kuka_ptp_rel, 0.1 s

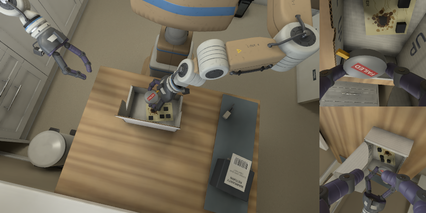R joints 74 69 -52 110 -69 19 -53, 430 -272 1051, 33 65 -69, -90 0 -43, 22, tips 0 -20 146, 0 19 146. L joints 93 7 -93 84 -58 0 3, 438 -44 940, 13 -48 -87, 96 28 0, 49, tips 0 24 146, 0 -42 146. Torso joints 495. Base. Camera 641 5 1547, -28 -1 -96, -20 98 5

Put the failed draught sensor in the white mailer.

R: GRIP(23.1)
L: PTP_REL {A1 -0.21, A2 -3.34, A3 -0.84, A4 -5.74, A5 0.75, A6 1.52, A7 -1.87}
L: GRIP(34.7)
